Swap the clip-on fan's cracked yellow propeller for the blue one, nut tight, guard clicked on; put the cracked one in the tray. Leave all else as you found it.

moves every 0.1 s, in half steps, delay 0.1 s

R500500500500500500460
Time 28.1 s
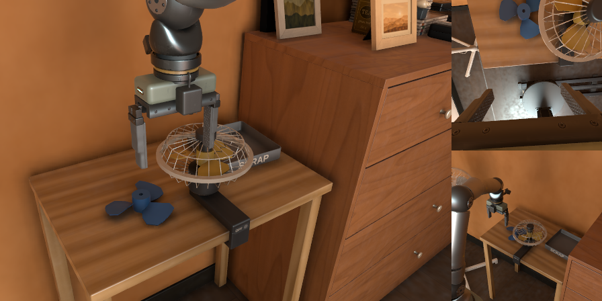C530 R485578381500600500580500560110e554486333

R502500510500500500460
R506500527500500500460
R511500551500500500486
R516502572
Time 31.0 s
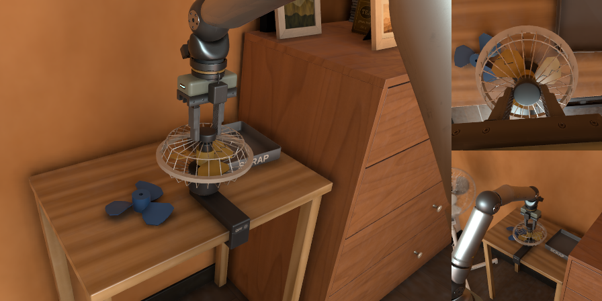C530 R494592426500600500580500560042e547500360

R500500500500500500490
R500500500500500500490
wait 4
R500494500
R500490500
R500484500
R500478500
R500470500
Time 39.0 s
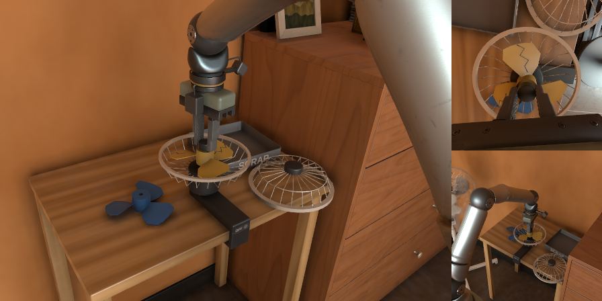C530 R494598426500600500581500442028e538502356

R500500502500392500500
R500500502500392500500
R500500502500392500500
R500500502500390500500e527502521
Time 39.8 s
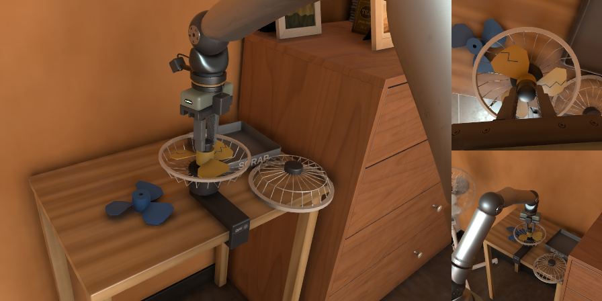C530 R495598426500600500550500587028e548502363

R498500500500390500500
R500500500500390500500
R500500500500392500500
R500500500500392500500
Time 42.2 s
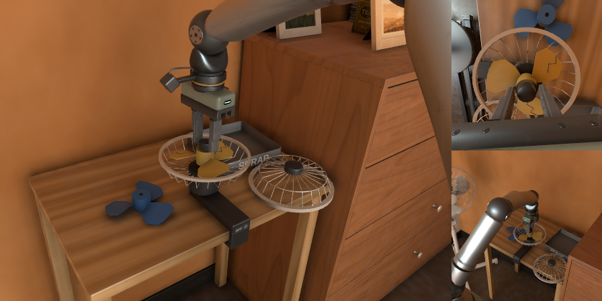C530 R494598426500600500438500579039e555504369

R500500500500610500500
R500500500500608500500
R500500500500608500500
R500500500500608500500
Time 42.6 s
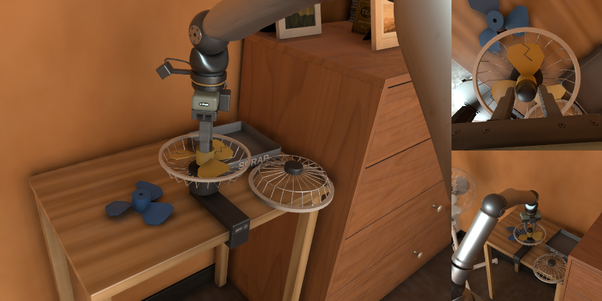C530 R494598426500600500517500599039e550502365

R500500500500608500500
R500500500498610500500
R500498500498610500500
R500500500500608500500
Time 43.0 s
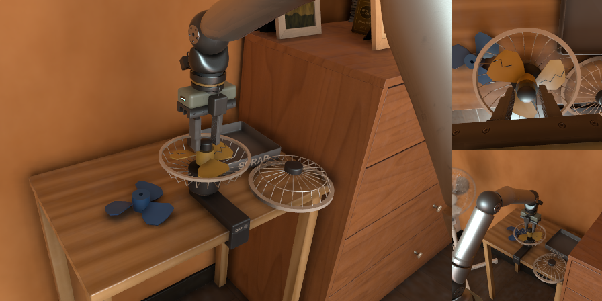C530 R494598426500600500585500553039e545501361

R500500498500608498500
R500500500500608498500
R500500500500608500500e483502489
R500500500500610500500
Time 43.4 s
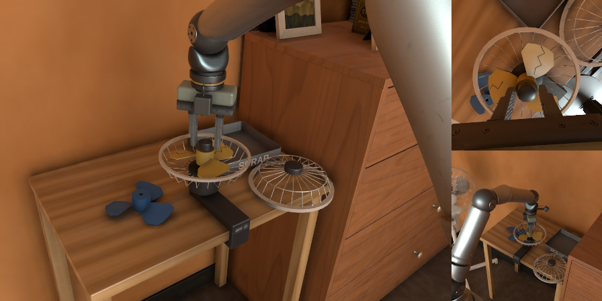C530 R494598426500600500596500473039e540501357

R500500500500610500500
R498502500500608500500
R500500500500600500500
R500500500502562500500
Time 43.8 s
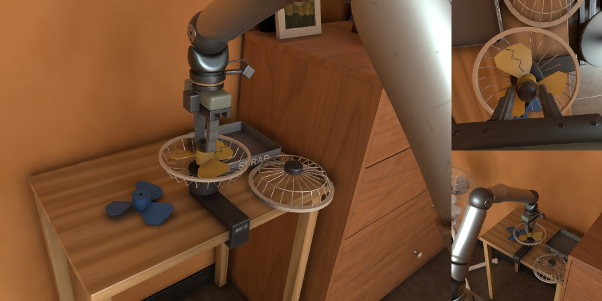C530 R494598426500600500544500410039e535502354

R500500500502520500500
R502500500500504500500
R500500500500500500461
hold
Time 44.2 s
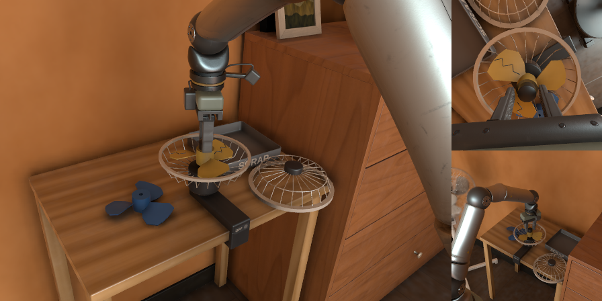C530 R494598426500600500517500401039e534502353

hold
hold
R500500500500492500500
R500500500500454500500
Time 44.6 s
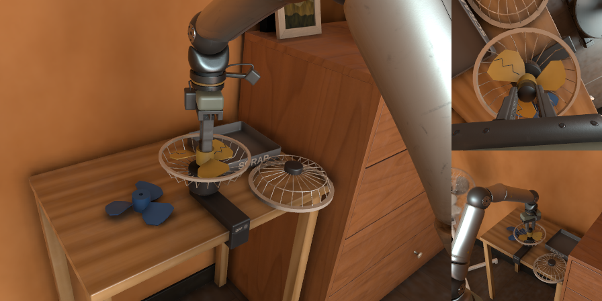C530 R494598426500600500518500402028e534502353

R500500500500412500500
R500500500500394500500
R500500500500392500500
R500500500500390500500
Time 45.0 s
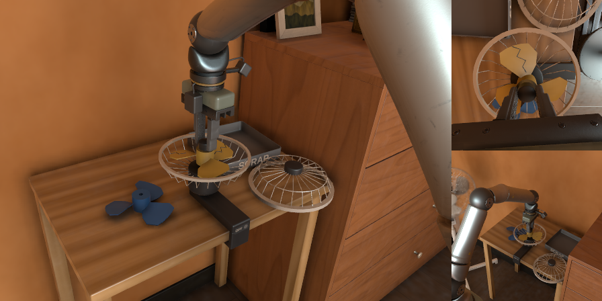C530 R494598426500600500574500433028e537502355

R500500500500390500500
R500500500500392500500
R500500500500392500500
R500500500498392500500
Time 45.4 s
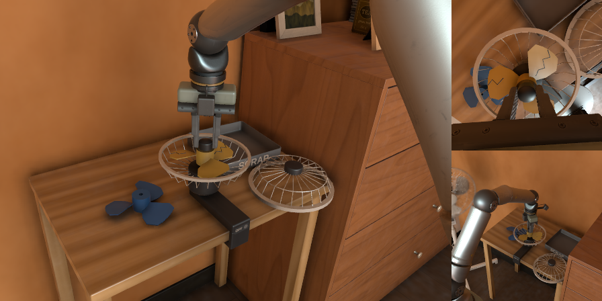C530 R494598426500600500599500510028e542501359

R500500500498390500500
R500500500500390500500
R500500500500392500500
R500500500498392500500
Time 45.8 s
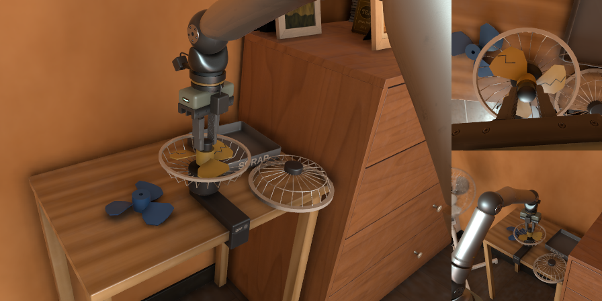C530 R494598426500600500559499581028e546502362

R500500500500392500500
R500500500500390500500e530506522
R500500500498390500500
R500500500498392500500
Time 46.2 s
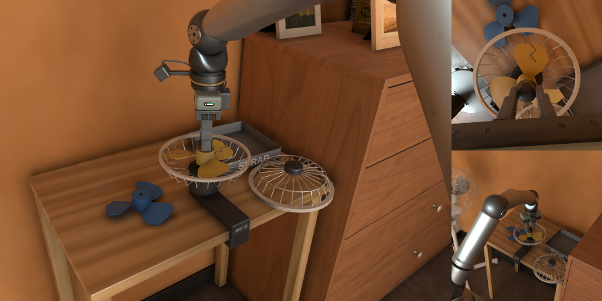C530 R494598426500600500479500598028e552503366

R500500500500392500500
R500500500500392500500
R500500500500390500500
R500500500500390500500
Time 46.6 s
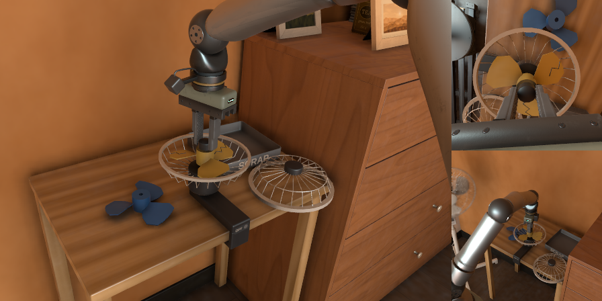C530 R494598426500600500413500550028e557504370

R500500500500400498500
R500500500500438498500
R500500500500478500500
hold
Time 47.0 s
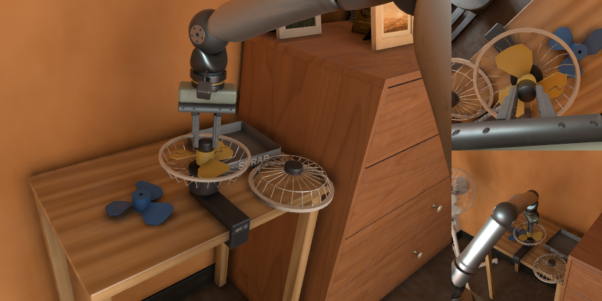C530 R494598426500600500400500493028e561507374

hold
R500500500500500500511
hold
R500500500500508500500
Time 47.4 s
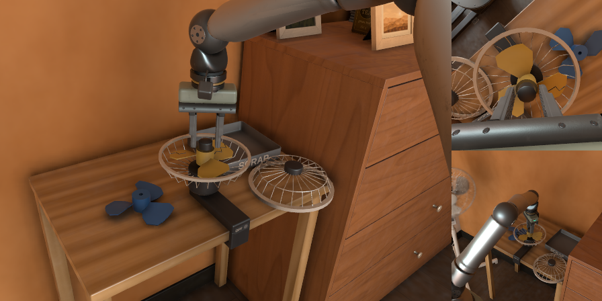C530 R494598426500600500400500493039e562507374

R500500500500548500500
R500500500500588500500
R500500500500604500500
R500500500500608498500
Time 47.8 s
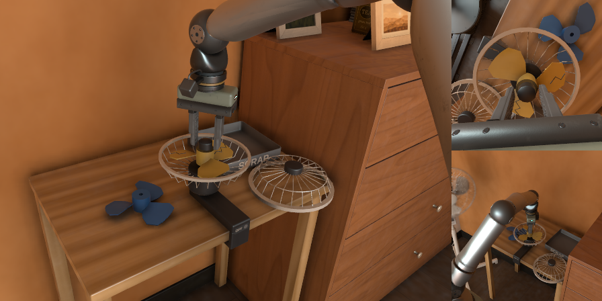C530 R494598426500600500407500537039e559505372

R500500500500610500500
R500500500500610500500
R500500500500608500500
R498500500500608500500
